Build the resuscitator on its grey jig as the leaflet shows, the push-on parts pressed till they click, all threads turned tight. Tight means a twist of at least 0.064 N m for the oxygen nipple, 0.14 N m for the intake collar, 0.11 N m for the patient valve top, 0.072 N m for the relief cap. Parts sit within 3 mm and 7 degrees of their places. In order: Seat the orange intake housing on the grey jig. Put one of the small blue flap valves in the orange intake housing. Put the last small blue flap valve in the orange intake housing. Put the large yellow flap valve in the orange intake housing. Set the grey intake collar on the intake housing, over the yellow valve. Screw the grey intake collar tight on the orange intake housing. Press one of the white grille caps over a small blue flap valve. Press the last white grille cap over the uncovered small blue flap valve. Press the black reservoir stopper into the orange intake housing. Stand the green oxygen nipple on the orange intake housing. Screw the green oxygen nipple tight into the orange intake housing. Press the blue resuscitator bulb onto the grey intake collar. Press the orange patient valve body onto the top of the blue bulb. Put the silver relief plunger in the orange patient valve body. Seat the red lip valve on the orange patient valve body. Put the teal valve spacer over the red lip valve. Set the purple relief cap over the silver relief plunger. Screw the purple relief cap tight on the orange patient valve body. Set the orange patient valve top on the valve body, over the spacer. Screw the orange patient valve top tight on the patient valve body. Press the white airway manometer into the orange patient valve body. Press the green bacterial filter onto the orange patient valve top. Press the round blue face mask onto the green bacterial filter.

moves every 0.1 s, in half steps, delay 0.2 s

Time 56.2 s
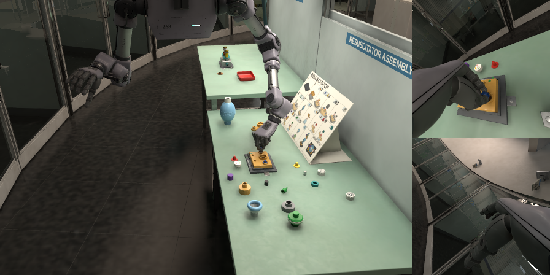C527 R394610547473566429516431430096t515488623i526605624m505606625r484606622l460602603e397628672 L562713641500600500583500556003t515464624i521444627m505448624r488457556l472460551e574604705

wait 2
L502506499505500508500t502489497i499511496m500501500
L503508498509500518500
L502504496506500513500i499512496
hold
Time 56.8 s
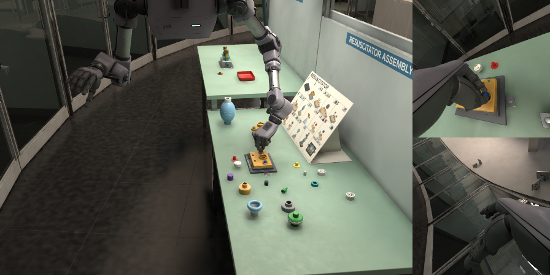C527 R394610548473566429516431430096t515488623i526605624m505606625r484606622l460602603e397628672 L562714641496600502583502556003t515464624i521444627m505449624r488457556l472460551e575604704

hold
hold
hold
hold
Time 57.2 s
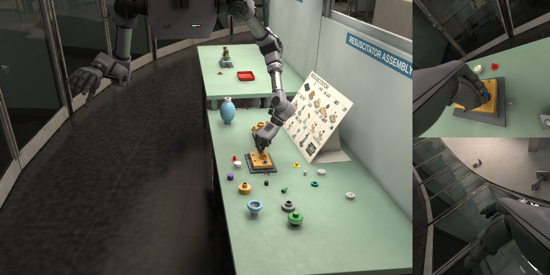C527 R394610547473566429516431430096t515488623i526605624m505606625r484606622l460602603e397628672 L562714641492600504583504556003t515464624i521444627m505449624r488457556l472460551e576605701

hold
L500502500508500490500
L499504498516500480500
L496506498513500483500
L498506497506500491500t502487496i499512495
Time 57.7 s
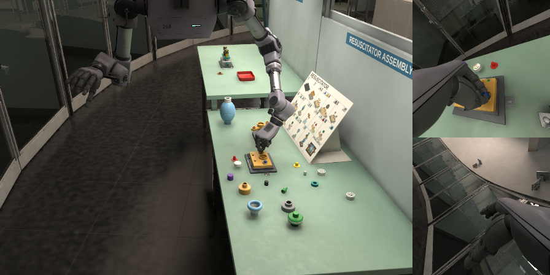C527 R394610547473566429516431430096t515488623i526605624m505606625r484606622l460602603e397628672 L563714642497600508583498556003t515464624i521444627m505449624r488457556l472460551e575606702

L498502497502500496500
L495502496500500500500
L497502499494500506500m500501499
L500502500491500513500t503488496i499511496m500501500
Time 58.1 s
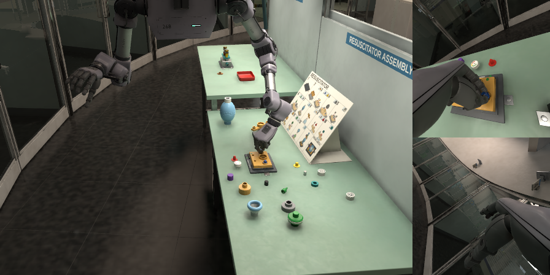C527 R394610547473566429516431430096t515488623i526605624m505606625r484606622l460602603e397628672 L562715641503599513582490556003t514464624i521444626m505449624r488457556l472460551e570609702

L504502502489500516500t503487496
L504500502489500516500t503490497i499510496m500499501
L504500502494500509500t502489497
L503500501498500504500t503488497i499511496
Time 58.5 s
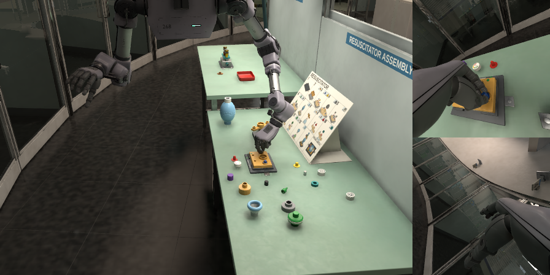C527 R394610547473566429516431430096t515488623i526605624m505606625r484606622l460602603e397628672 L562715641494600506583501556003t515464624i521444626m505449624r488457556l472460551e574607701

Lt502490497i499511496
hold
hold
Lt501495499i499506498
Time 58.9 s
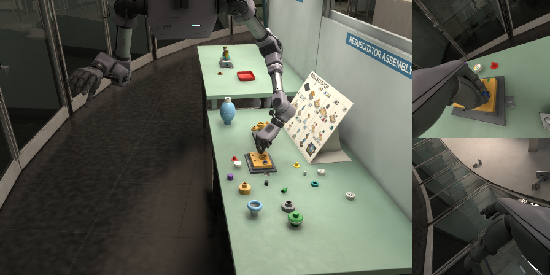C527 R394610547473566429516431430096t515488623i526605624m505606625r484606622l460602603e397628672 L563715641491599505583505556003t515464624i521444626m505448625r488457556l472460551e576606700

Lt500499500i500499500
Lt500501500m500499500
Li500499500
Lt500501500m500498500
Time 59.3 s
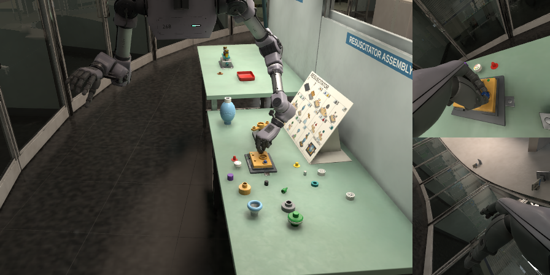C527 R394610547473566429516431430096t515488623i526605624m505606625r484606622l460602603e397628672 L563715641491599505583505556005t515465625i521442627m505448625r488457556l472460551e576606700

Lt500501500i500499500m500498500
Lt500505499i500495499m500493500
Lt500508500i501492499m500489501r500502504l500501504
Lt500510500i501490499m500487501r500503506
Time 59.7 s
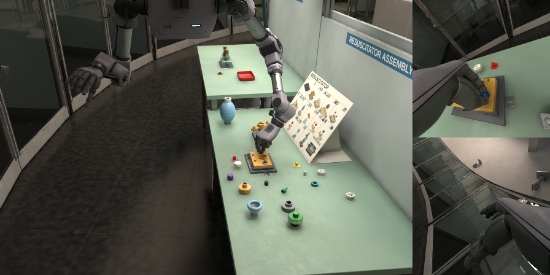C527 R394610547473566429516431430096t515488623i526605624m505606625r484606622l460602603e397628672 L563715641491599505583505556008t515467625i521441627m505446625r488457556l472460551e576606700

Lm500490500r500503507l500501504
Lt500503500m500494500r500501506l500501504
Lr500500504l500501504
Ll500501503
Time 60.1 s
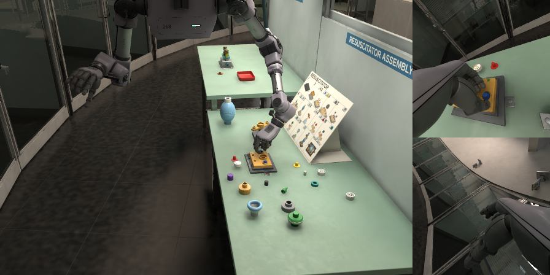C527 R394610547473566429516431430096t515488623i526605624m505606625r484606622l460602603e397628672 L563715641491599505583505556029t515476625i522431625m505433625r489460562l473461555e576606700

Lr500500501
L500498500
L500494500l500500501
L500484500
L503468501500498500500
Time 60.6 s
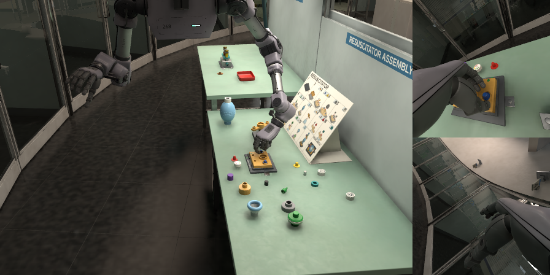C527 R394610547473566429516431430096t515488623i526605624m505606625r484606622l460602603e397628672 L563715641491599505583505556030t515476625i522431625m505431625r489460566l473462559e576606700

L519468493499494498500
L544480479498492497500
L567496467498488497500
L581506460497486495500
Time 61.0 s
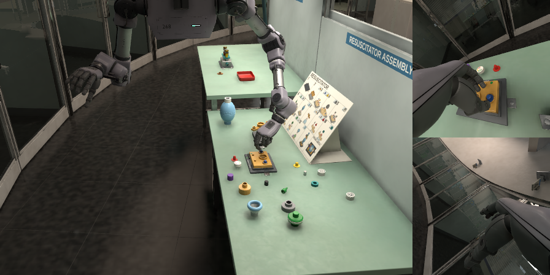C527 R394610547473566429516431430096t515488623i526605624m505606625r484606622l460602603e397628672 L564710641492600504582504558030t515476625i522431625m505431625r489460566l473462560e580601702

L589512458498484494500
L589514458498484494500
L581514460498486494500
L573514465498488494500
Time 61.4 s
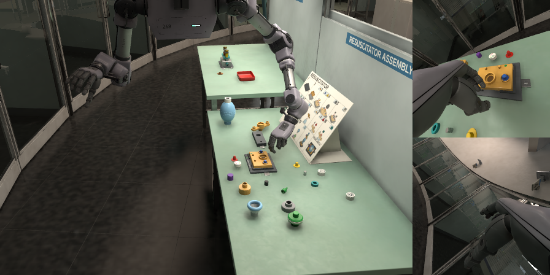C527 R394610547473566429516431430096t515488623i526605624m505606625r484606622l460602603e397628672 L581710633495600502575503566030t515476625i522431625m505431625r489460566l473462560e587600693

L563514472500490496500
L552514477500490496500
L538514481498492497500
L526516488
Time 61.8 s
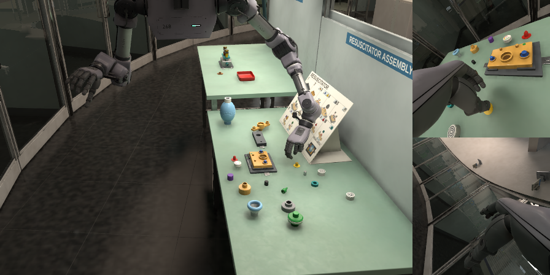C527 R394610547473566429516431430096t515488623i526605624m505606625r484606622l460602603e397628672 L598714625498600501569501573030t515476625i522431625m505431625r489460566l473462560e589604683

L513512494501498497500
hold
hold
hold
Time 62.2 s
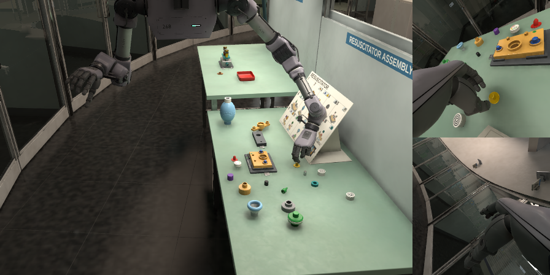C527 R394610547473565429516431430096t515488623i526605624m505606625r484606622l460602603e397628672 L604717622500600500566500575030t515476625i522431625m505431625r489460566l473462560e588607678

hold
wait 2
L497514502t500496500i500504500m500504500
L492526505t500494500i499505500m500505500
L490526506i499506500m500505500
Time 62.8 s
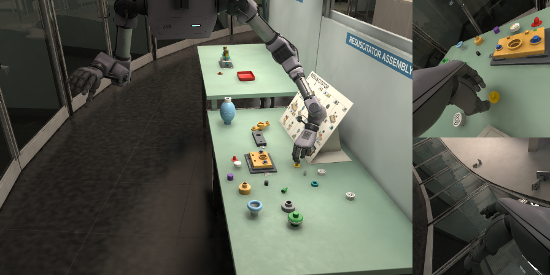C527 R394610547473566429516431430096t515488623i526605624m505606625r484606622l460602603e397628672 L604717622500600500566500576030t515476625i522431625m505431625r489460566l473462560e588607678

L496520505t500495500i499506500m500505500
L499516503t500495500i499506500m500505500
L498510501i499506500m500505500
L500504500t500495500i499506500m500505500
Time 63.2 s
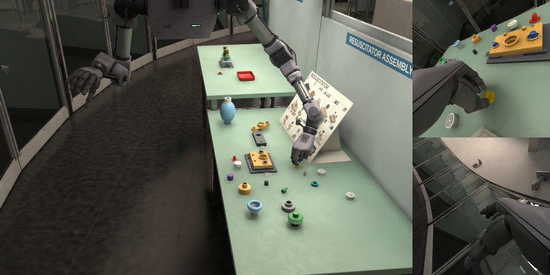C527 R394610547473566429516431430096t515488623i526605624m505606625r484606622l460602603e397628672 L603722623500600500566500575018t515470625i522437626m505437625r489460566l473462560e585611675

L500502500t500497500i499506500m500505500
Lt501500500i500501500m500506500
Li500500499m500506500
Lt501496499i500505499m500501500
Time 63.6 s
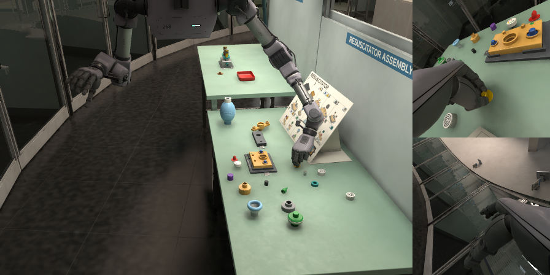C527 R394610547473566429516431430096t515488623i526605624m505606625r484606622l460602603e397628672 L603723623500600500566500575009t514467625i521442626m505443626r489460566l473462560e584612673

L500498500t500490497i499508498m500501498r500500499l500500499
L500492500t501486496i499510497m500502497r500500497l500500497
L501478502t501488497i499508497
L498462501m500502499r500500497
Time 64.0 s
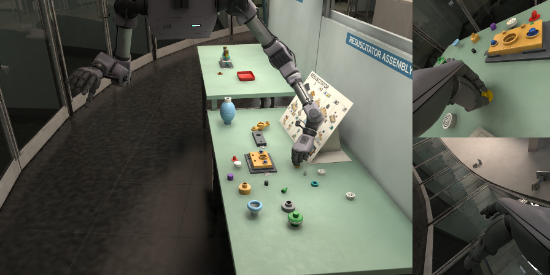C527 R394610547473566429516431430096t515488623i526605624m505606625r484606622l460602603e397628672 L603723623500600500566500575007t515467625i521443627m505447625r489460565l473462560e584612674

L479454504i499509497r500500497l500500498
L452454507l500500498
L425464512r500500497l500500498
L411476514r500499497l500500498
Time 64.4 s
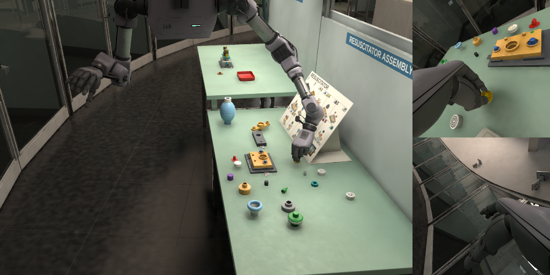C527 R394610547473566429516431430096t515488623i526605624m505606625r484606622l460602603e397628672 L601716623501600500566499576005t514466625i521443626m505447624r489460562l473462557e588606681

L404482514l500499498
L404484514t503490497r500499498l500499498
L416486513r500499498l500499498
L428490510l500499498
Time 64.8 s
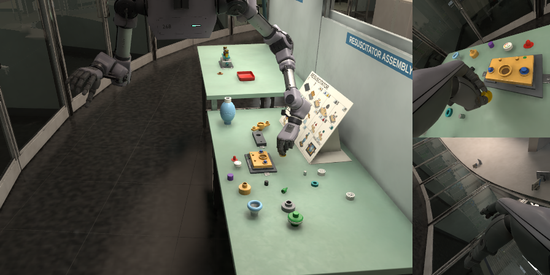C527 R394610547473566429516431430096t515488623i526605624m505606625r484606622l460602603e397628672 L583709626501600500566499575005t514466625i521443626m505447624r488459558l473462554e586601695

L443502508
L457512506r500499499l500499499
L476516503499500503500
L491518501
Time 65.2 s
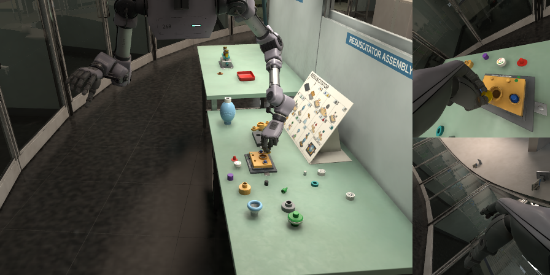C527 R394610547473566429516431430096t515488623i526605624m505606625r484606622l460602603e397628672 L566708628501600500565499576005t514466625i521443627m505447624r488458556l472461551e576604704

L500512500
hold
hold
hold
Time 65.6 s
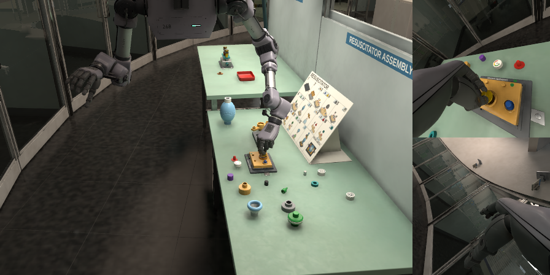C527 R394610547473565429516431430096t515488623i526605624m505606625r484606622l460602603e397628672 L563711629499600500565500576005t514466625i521443627m505447624r488457555l472460551e571607703

hold
hold
Lt502490497m500501500
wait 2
L498504501509500492500
L498508501519500485500
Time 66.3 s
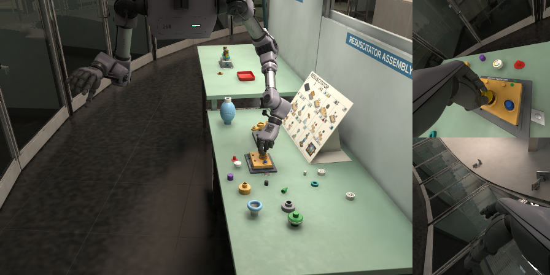C527 R394610547473566429516431430096t515488623i526605624m505606625r484606622l460602603e397628672 L563711629499600500565500576006t514466625i521443627m505447625r488457555l472460551e571607703

L496508498516500488500
L500504496507500493500t502488496i499511496m500502499
L500502496502500496500t502490497i499510496m500501499
L497502495
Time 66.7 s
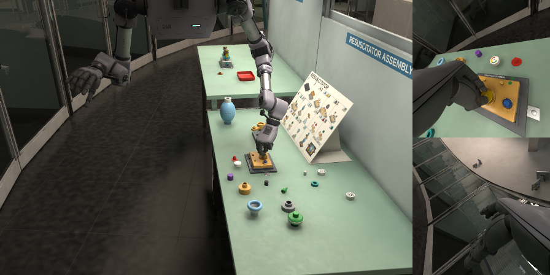C527 R394610547473565429516431430096t515488623i526605624m505606625r484606622l460602603e397628672 L563712629507599510565488575006t514466625i521443627m505447625r488457555l472460551e566611703

L497502499493500504500m500501500
L502502503488500510500i499510497
L505502504487500513500
L503504505487500513500
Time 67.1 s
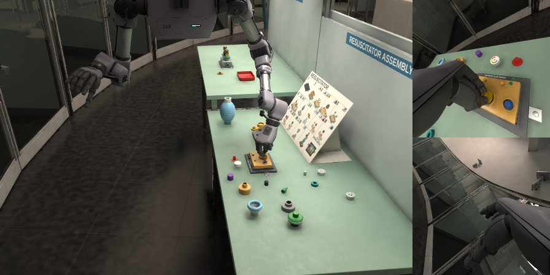C527 R394610547473566429516431430096t515488623i526605624m505606625r484606622l460602603e397628672 L563713629506600507565491575006t514466624i521444626m505447624r488457555l472460551e565611703

L505506504491500508500
L504508502
hold
hold
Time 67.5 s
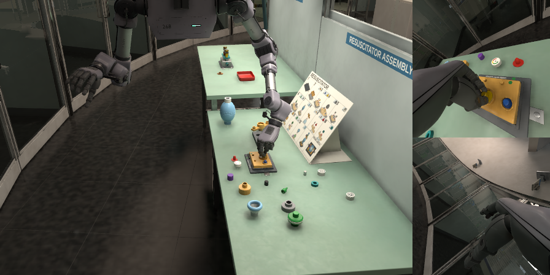C527 R394610547473566429516431430096t515488623i526605624m505606625r484606622l460602603e397628672 L563714629499600500565501576006t514466624i521443627m505447625r488457555l472460551e570608702

hold
Lt501495499i500505499
Lt500501500i500501500m500501500
Li500499500m500499500
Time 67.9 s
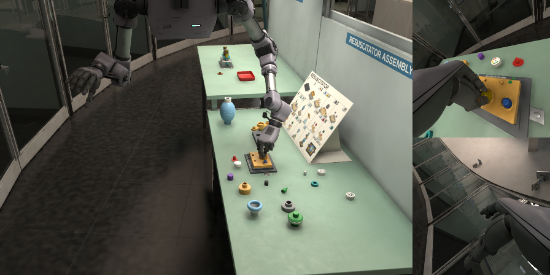C527 R394610547473566429516431430096t515488623i526605624m505606625r484606622l460602603e397628672 L563714629499600500565501576006t514466624i521443627m505447625r488457555l472460551e570609702

hold
Lt500501500i500499500m500498500
Li500498500m500498500
Lt500505500i501494499m500494500r500500501
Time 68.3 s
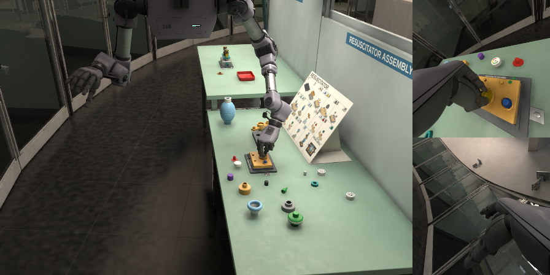C527 R394610547473566429516431430096t515488623i526605624m505606625r484606622l460602603e397628672 L563714629499600500565501576008t514468625i521442627m505446625r488457555l472460551e570609702

Lt501509499i501487498m500489500r500502505l500501504
Lt501512499i502484497m500487500r500503506
Lt501510499i501489499m500487500r500502507l500501504
Lt500509500i501492500m500488500r500501506l500501504
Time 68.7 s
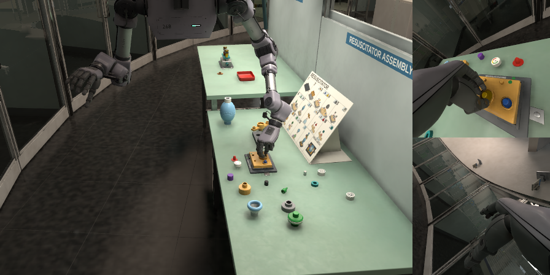C527 R394610547473566429516431430096t515488623i526605624m505606625r484606622l460602603e397628672 L563714629499600500565501576023t514474624i522434625m505438625r488459558l472461553e570609702

Li500496501r500500504l500501504
hold
Lt500500501r500500501l500501502
L500498500m500499500
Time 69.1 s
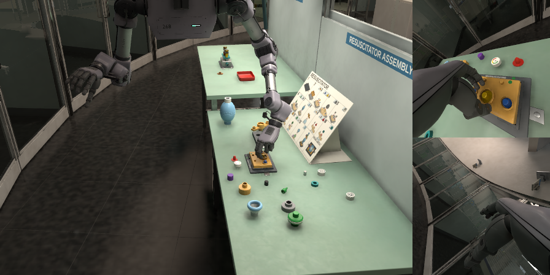C527 R394610547473566429516431430096t515488623i526605624m505606625r484606622l460602603e397628672 L563714629499600500565501576045t515484624i523424625m505424625r489460565l473462558e570609702

L500494500
L502484499t500499500
L501468494500496500500
L506466475500490500500
L511478446500484500500
